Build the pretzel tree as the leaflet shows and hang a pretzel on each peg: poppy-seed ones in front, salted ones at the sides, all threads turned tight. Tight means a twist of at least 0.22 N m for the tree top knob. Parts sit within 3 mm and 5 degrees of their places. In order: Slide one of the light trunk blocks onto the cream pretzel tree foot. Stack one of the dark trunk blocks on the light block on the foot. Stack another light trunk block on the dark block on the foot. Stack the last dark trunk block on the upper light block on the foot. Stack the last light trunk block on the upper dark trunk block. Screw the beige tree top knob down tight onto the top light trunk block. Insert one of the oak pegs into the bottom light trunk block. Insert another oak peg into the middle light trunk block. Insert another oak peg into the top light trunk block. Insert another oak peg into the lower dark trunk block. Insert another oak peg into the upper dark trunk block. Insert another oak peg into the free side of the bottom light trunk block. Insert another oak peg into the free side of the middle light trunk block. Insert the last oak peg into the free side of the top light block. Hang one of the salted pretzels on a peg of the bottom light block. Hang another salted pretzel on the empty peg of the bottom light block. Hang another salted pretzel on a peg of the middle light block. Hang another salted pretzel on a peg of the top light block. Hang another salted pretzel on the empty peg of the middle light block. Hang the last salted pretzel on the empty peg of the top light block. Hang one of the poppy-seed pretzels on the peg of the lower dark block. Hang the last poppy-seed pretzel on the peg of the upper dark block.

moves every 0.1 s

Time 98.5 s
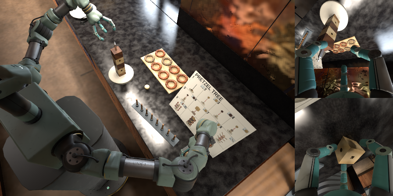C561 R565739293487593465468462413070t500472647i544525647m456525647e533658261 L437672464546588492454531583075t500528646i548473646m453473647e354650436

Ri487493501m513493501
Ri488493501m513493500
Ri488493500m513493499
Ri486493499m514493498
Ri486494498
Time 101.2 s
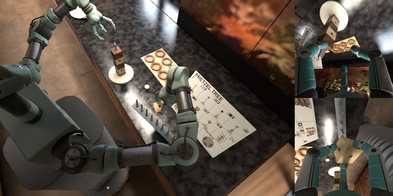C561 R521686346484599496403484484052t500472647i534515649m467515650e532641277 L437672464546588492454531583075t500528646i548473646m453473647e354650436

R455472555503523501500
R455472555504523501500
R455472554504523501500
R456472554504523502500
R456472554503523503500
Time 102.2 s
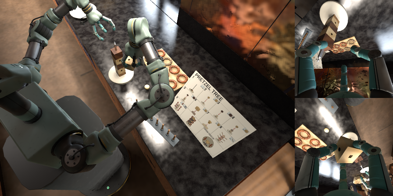C561 R480662399481597517417475550052t500472647i534515649m467515650e514633325 L436672465546588492454531583075t500528646i548473646m453473647e354650436

R460482554503520505500
R462485554503520505500
R463489554503519505500
R465492553503517505500
R469494548503515504500
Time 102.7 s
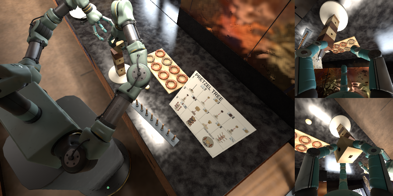C561 R462657425480595526438468571052t500472647i534515649m467515650e493629344 L436672464546588492454531583075t500528646i548473646m453473647e354650436

R474494540503513504500
R480495530502510503500
R486496522502508503500
R492498512
R497498504
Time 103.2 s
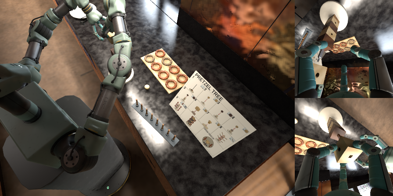C561 R454656438480593530449464578052t500472647i534515649m467515650e474627354 L436672464546588492454531583075t500528646i548473646m453473647e354650436

hold
hold
hold
hold
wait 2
R500499496
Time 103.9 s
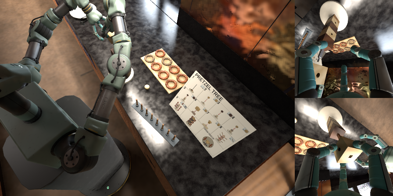C561 R454656438480593531449463578052t500472647i534515649m467515650e473627354 L436672464546588492454531583075t500528646i548473646m453473647e354650436

R501499494
R501499493
hold
hold
hold
hold
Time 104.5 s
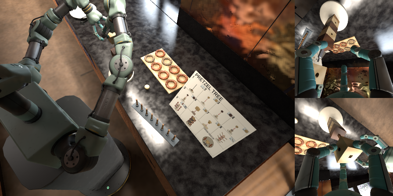C561 R455656437480593531449463578052t500472647i534515649m467515650e475627353 L436672464546588492454531583075t500528646i548473646m453473647e354650436

R499500497
R499501496501501500500
R500502496
R500503496501502501500
R500504497501502501500
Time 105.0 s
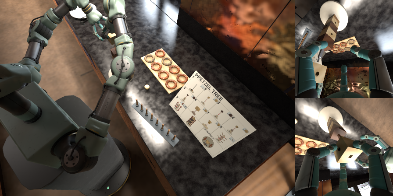C561 R455657437480593531450463578052t500472647i534515649m467515650e477629353 L436672464546588492454531583075t500528646i548473646m453473647e354650436

R500506497502502502500
R499506497
R500506497501501501500
R500505497
R500505497
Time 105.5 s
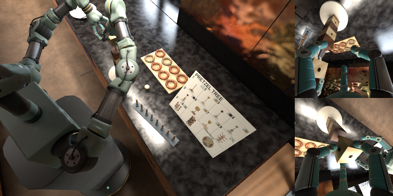C561 R454660437479592533453461579052t500472647i534515649m467515650e481632352 L436672464546588492454531583075t500528646i548473646m453473647e354650436

R499505497
R499505497
R500505497
R500505497
R500504497
